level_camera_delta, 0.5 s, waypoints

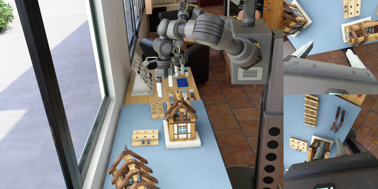R 188 675 1718, 0 100 0, 87 0 50, 34. L 63 545 1204, 0 100 0, 49 0 87, 110. Base. Camera 978, -4 42 91, 100 10 0

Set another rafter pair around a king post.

R517690558499565500500 L500500500 B500500500
